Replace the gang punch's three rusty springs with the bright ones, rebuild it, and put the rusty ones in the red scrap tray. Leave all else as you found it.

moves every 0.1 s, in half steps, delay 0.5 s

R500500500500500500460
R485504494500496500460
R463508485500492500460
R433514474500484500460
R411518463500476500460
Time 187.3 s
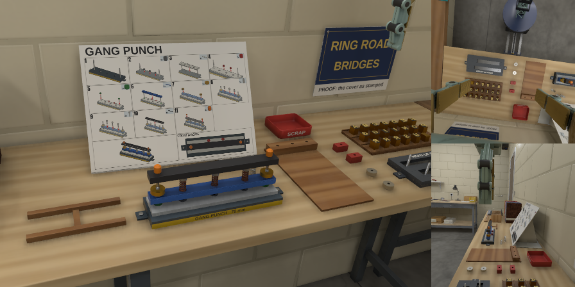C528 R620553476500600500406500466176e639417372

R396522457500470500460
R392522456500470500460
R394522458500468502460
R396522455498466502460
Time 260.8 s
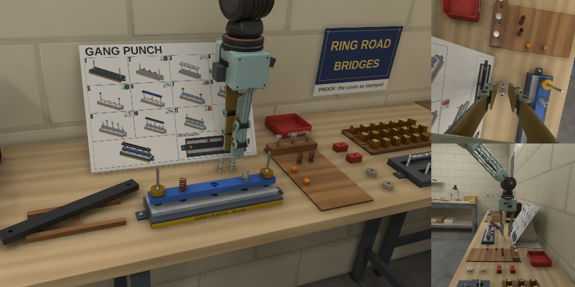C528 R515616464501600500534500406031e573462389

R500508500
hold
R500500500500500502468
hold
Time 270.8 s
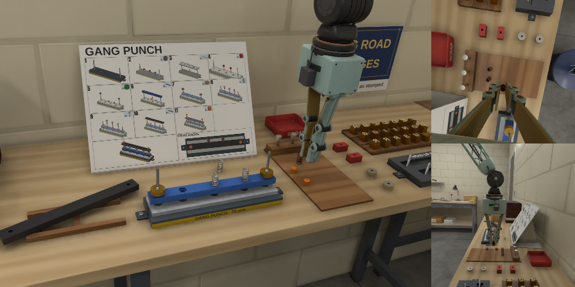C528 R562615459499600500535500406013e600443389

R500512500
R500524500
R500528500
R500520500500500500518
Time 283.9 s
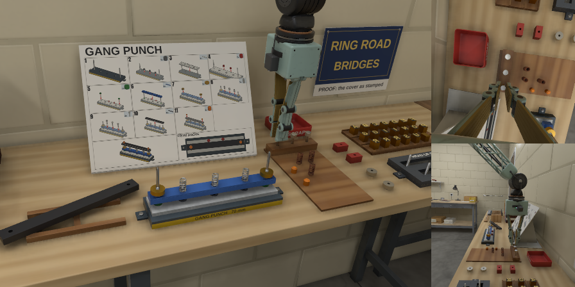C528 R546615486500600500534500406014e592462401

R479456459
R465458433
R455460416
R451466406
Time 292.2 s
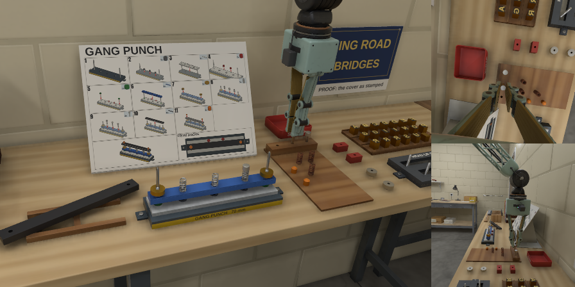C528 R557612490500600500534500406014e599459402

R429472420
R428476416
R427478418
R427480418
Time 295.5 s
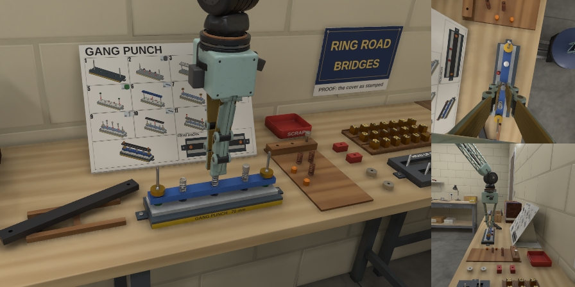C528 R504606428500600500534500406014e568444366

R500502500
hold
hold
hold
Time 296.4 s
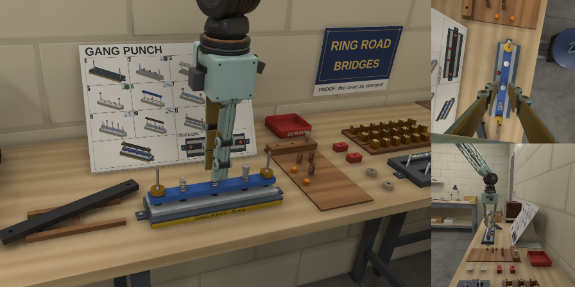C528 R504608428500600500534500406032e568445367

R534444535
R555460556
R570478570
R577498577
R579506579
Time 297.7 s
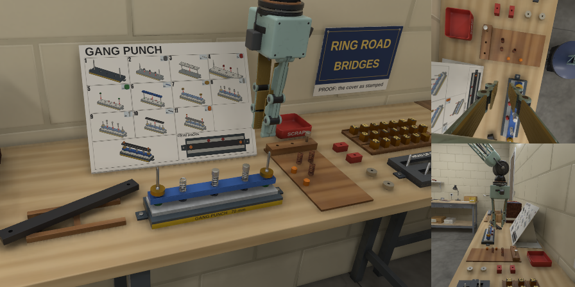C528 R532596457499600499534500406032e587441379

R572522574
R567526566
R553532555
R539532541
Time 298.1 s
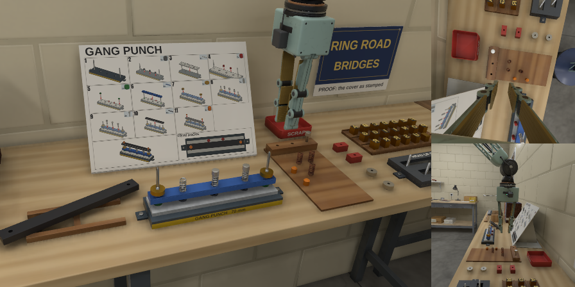C528 R548599474499600499535499406032e595446389

R522530523
R510522511
R502512502
hold
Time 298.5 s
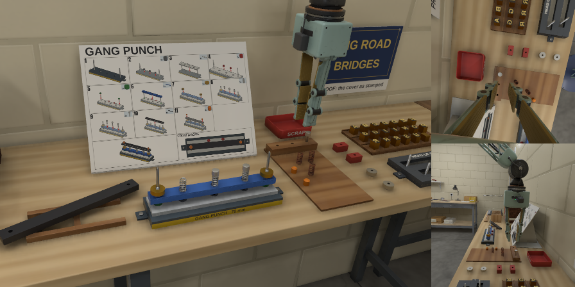C528 R563604489499600499534499406032e603453399

hold
hold
hold
R500516500
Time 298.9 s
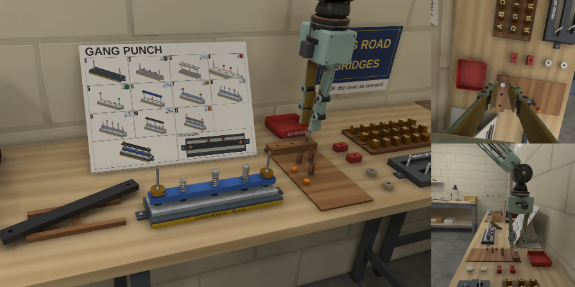C528 R567609494499600499534500406032e605458404

R500528502
R500532502
R500522500
hold
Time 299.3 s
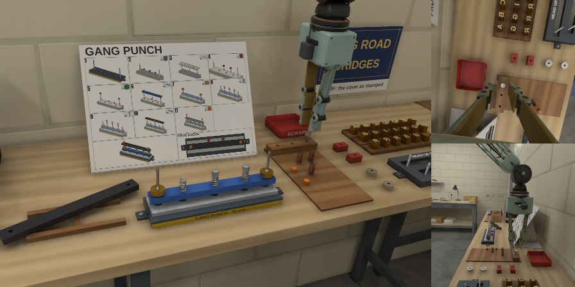C528 R567609494500600500534500406032e605458404

hold
R500500500
R500500500500500500468
hold
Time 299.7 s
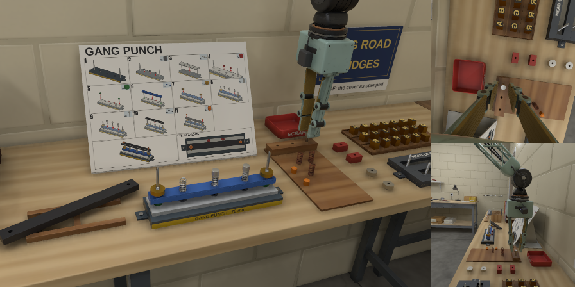C528 R567615494500600500534500406032e605460406

hold
hold
hold
hold
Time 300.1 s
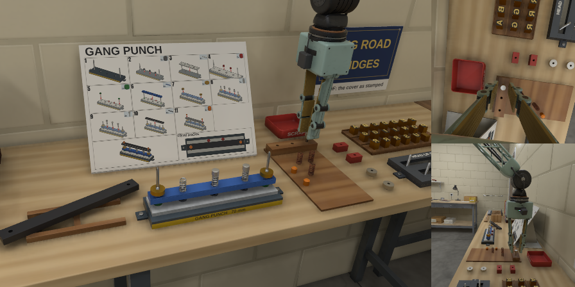C528 R567615494500600500534500406032e604461406

hold
hold
hold
hold
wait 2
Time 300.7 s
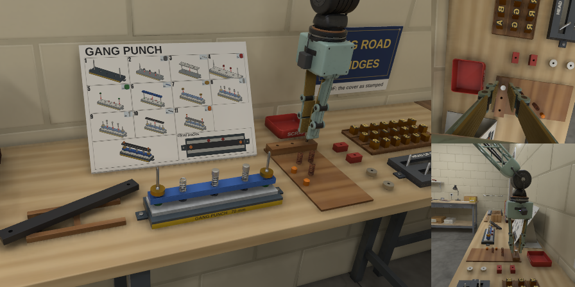C528 R567615494500600500534500406022e604461406

R500482500
R500462500
R500454500
R496460499
R484460486
R465454469
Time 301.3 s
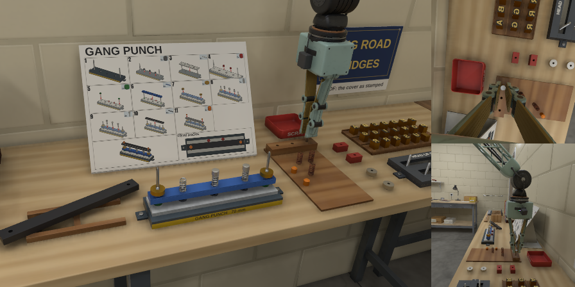C528 R567615494500600500534500406014e604461406

R442454450
R425464435
R416474428
R415478424
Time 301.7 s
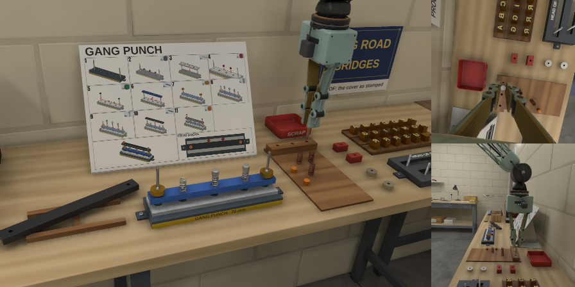C528 R567608494500600501534501406014e605456403

R416484426
R416484426
R414486426
R413486424
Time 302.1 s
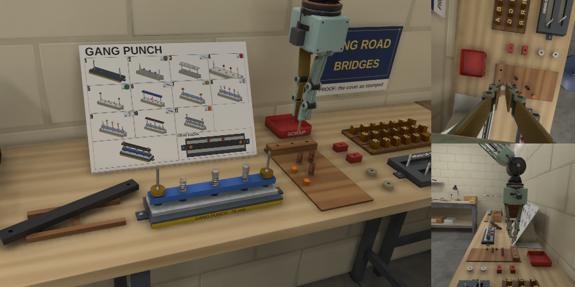C528 R556599484500600501534501406014e600449395

R415484424
R416484426
R414486426
R414486426
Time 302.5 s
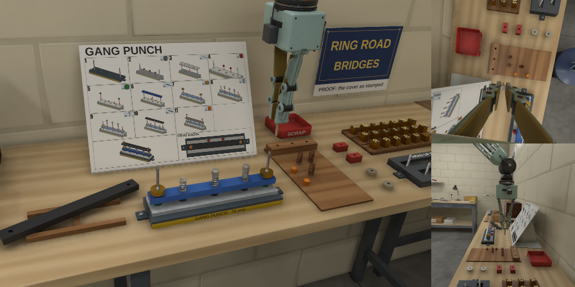C528 R539595468500600501534501406014e591444384

R414486426
R416488426
R416496428
R422502431
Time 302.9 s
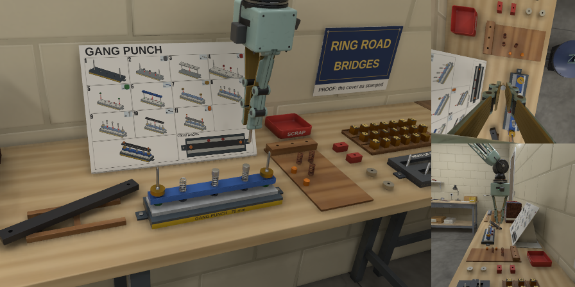C528 R521591452500600501534501406014e582441374

R435510443
R451520457
R470524476
R486524490
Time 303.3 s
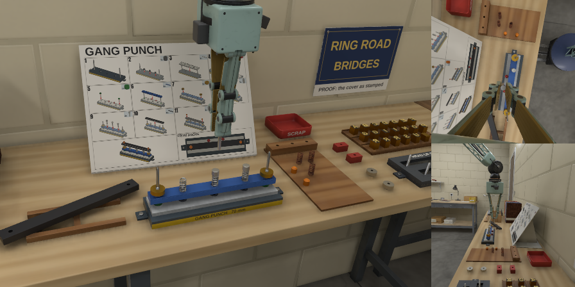C528 R503589436501600501534501406014e572440365

R497512496
hold
R500498500
hold
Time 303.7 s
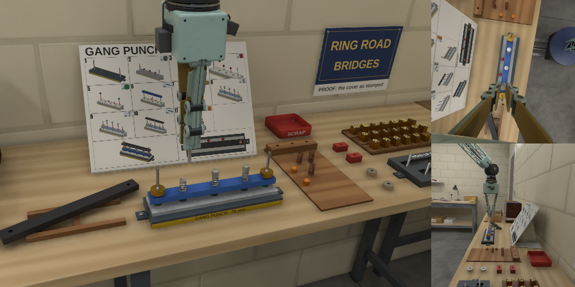C528 R489590423501600501534501406014e564442359

hold
hold
R500520500
R500540500
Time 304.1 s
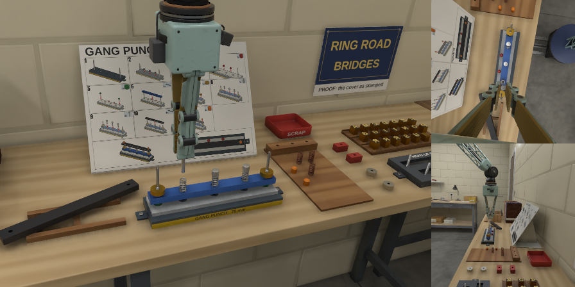C528 R487594422500600500534500406014e563443359

R500554500
R502550500
R500540500
R500526500
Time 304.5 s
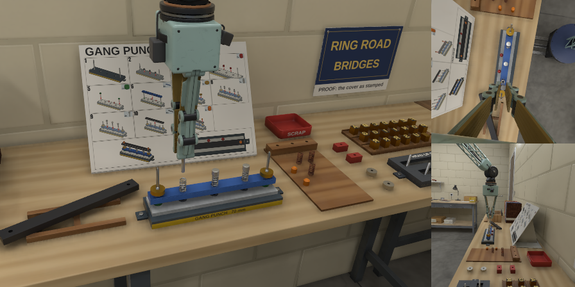C528 R487594422500600500534500406014e563443359

R500510500
hold
hold
R500504500
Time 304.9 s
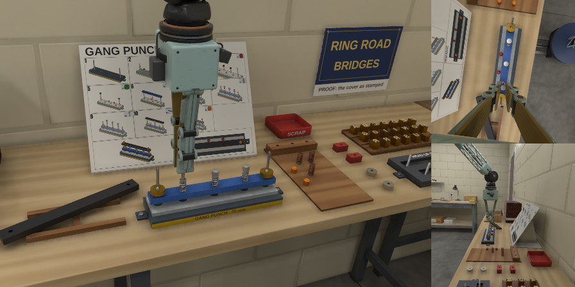C528 R487603422500600500534500406014e560448362

R500510500500500500518
hold
hold
hold
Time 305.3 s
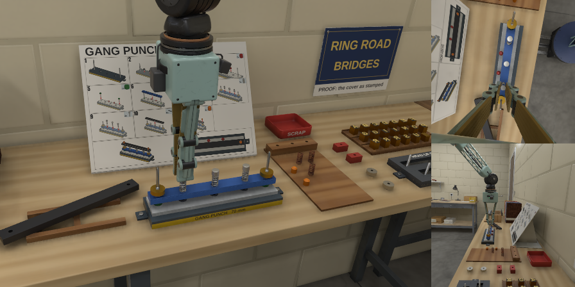C528 R487607422500600500534500406014e559449362

hold
hold
hold
hold
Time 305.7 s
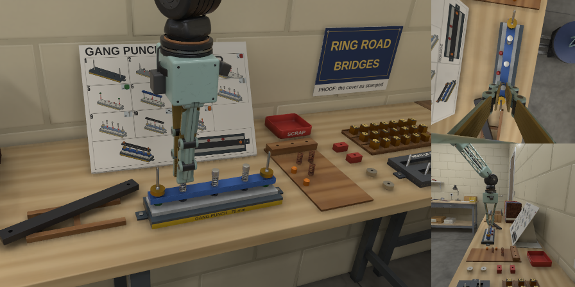C528 R487608422500600500534500406016e559450363

R500478500
R498454500500498500516
R483434497500496500500
R463436494500492500500
R433452488500486498500
R411472486500484498500
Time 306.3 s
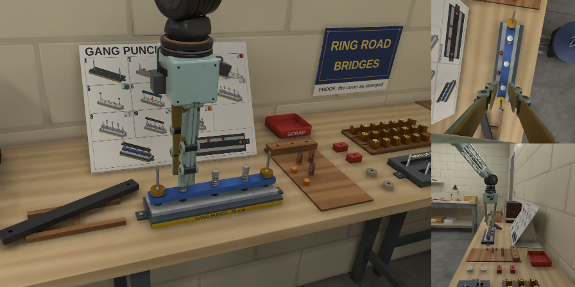C528 R487608422500600500534500406032e559450363

R397496486500482498500
R396506484500480500500
R396516484500480502500
R396526484500480502500
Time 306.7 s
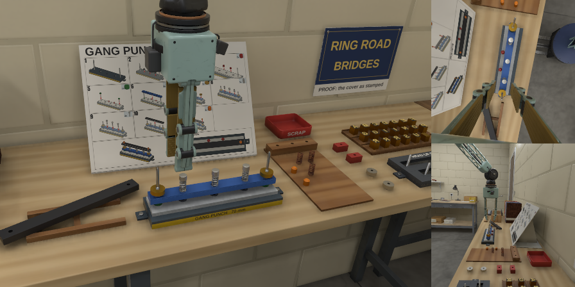C528 R484596421499600500537501407048e560445359

R401538485501480504500
R407552486501482504500
R425564487501484504500
R442574491501486504500
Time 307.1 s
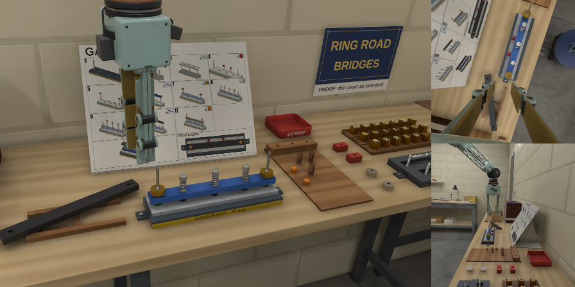C528 R464592418501600500549499413048e549455357

R465570495501490504500
R480560499501494504500
R492544499
R496530499
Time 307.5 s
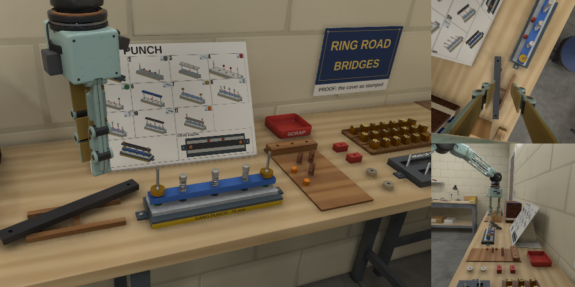C528 R444599414502600500561499420048e536472356

R498514500
hold
hold
hold
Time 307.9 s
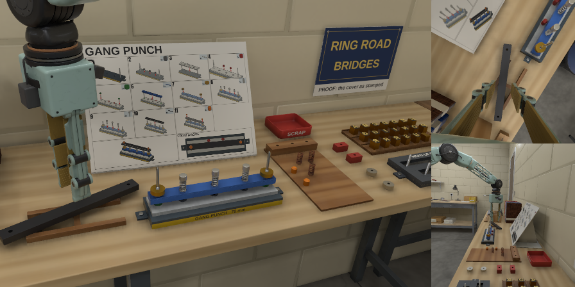C528 R435613413502600499567498425048e528486357

hold
R500516500
R500530500
R500534500
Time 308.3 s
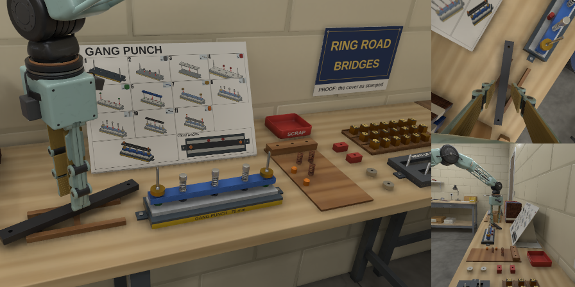C528 R434617413500600500567499426048e528487357

R500524500
R500512500
hold
hold
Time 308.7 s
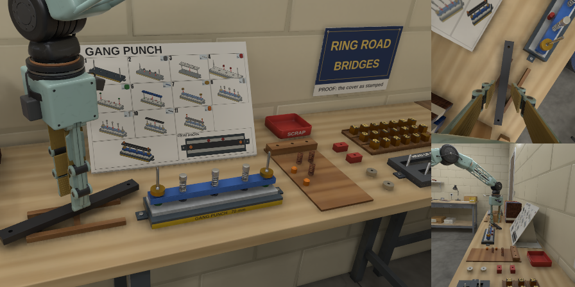C528 R435618413500600500567500426048e528487357

R500498500500500500460
R500500500500500500460
R500500500500500500460
R500500500500500500463
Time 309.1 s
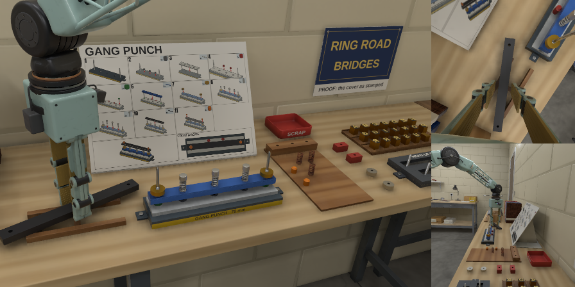C528 R435623413500600500567499426048e527490358

hold
hold
hold
hold
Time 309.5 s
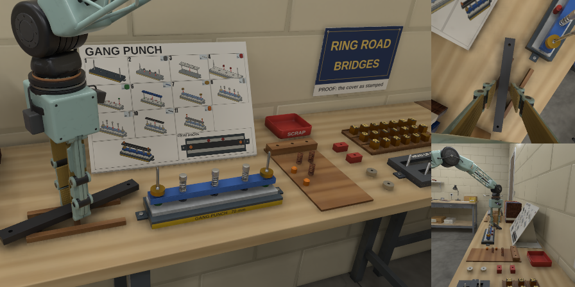C528 R435623413500600500567499426037e527490358

R500486500
R500468500
R504444499500502500500
R510430500500506500500
R527416506500510500500
R548410511500512500500
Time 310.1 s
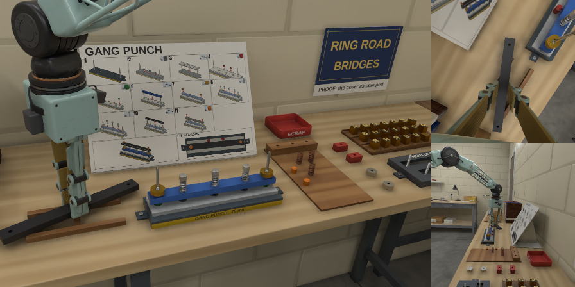C528 R435623413500600500567500426027e527490358

R569418516498514498500
R586432517498516498500
R596452519497516496500
R604464520499516496500
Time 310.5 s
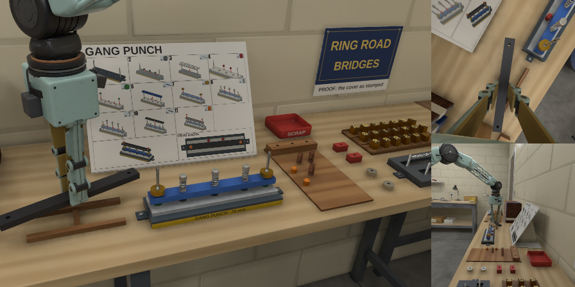C528 R435614413500600500565500424027e529484357

R607476524499516496500
R609480524497518496500
R607482522497516496500
R607484522499516496500
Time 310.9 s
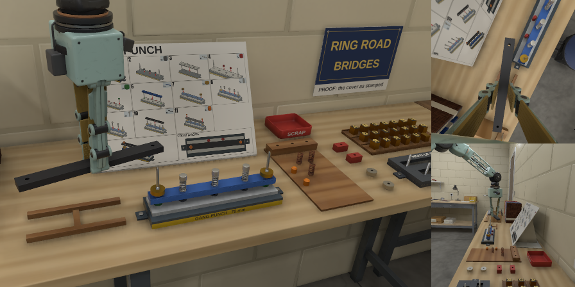C528 R449597416499600500557501418027e541465356

R607488522499514496500
R605494522499512496500
R592504520497508496500
R573514515499506496500
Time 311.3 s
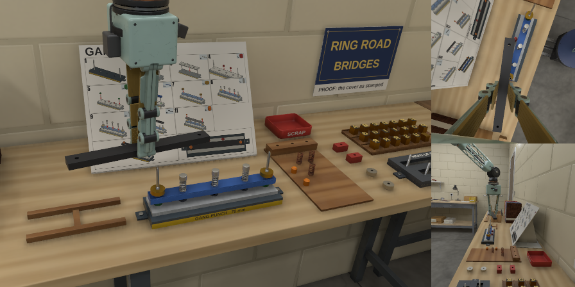C528 R471591421498600501547501412027e555450358

R544524509
R521532503
R505530503
R500524502500500498500
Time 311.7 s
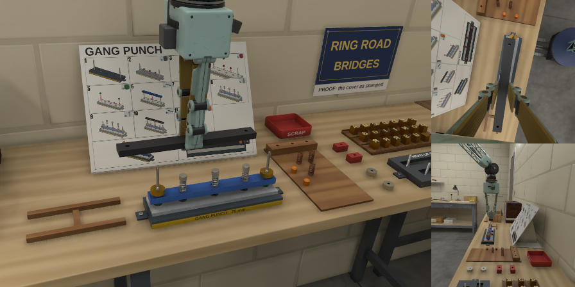C528 R493589426498600500537501407027e568439360

R500512500
hold
hold
hold
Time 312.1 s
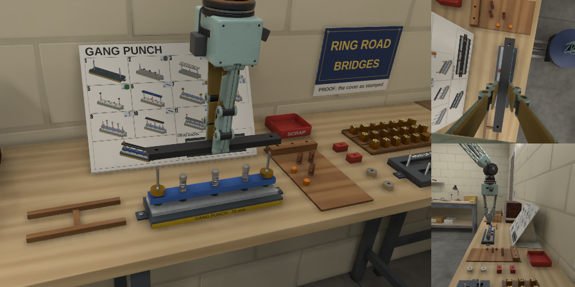C528 R504593428499600500535500406027e572438362

hold
R500506498
R500514498
R500518500
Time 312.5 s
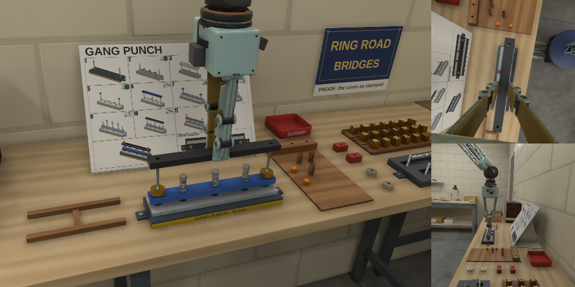C528 R504597428500600500535500406027e571440363

R500516500
hold
hold
hold
hold
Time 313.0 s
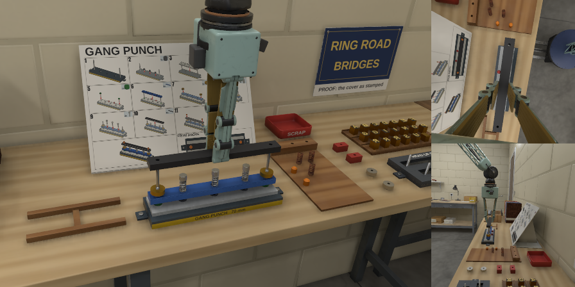C528 R504598428500600500535500406027e571440364

R500512500
R500522500
R500526500
R500518500500500500521
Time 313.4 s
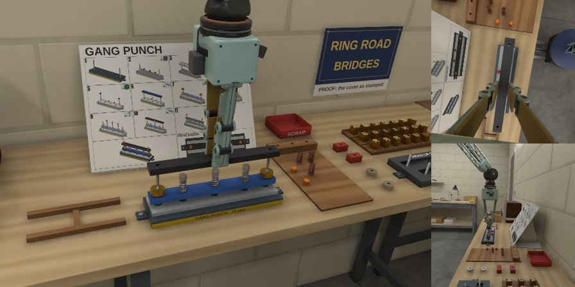C528 R504600428500600500535500406027e570441364

R500508500
hold
hold
hold
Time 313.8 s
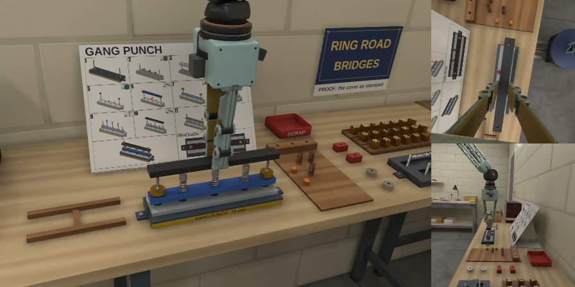C528 R504602428500600500535500406027e569442365

hold
hold
hold
R500474500
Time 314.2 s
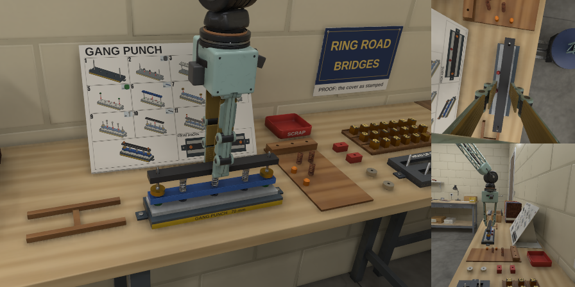C528 R504605428500600500535500406046e568444366

R505450503500500500484
R529442518
R556458536
R579472551
R590480557
R594490560
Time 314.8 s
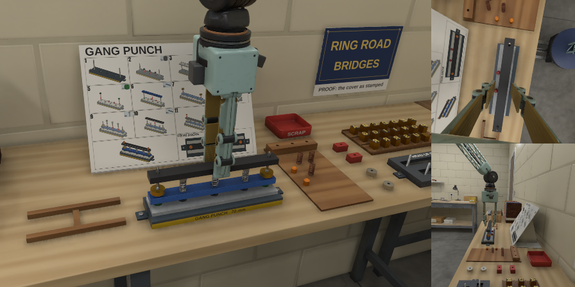C528 R504604428500600500535500406048e569443365

R595494562
R594500560
R592512561
R588534557
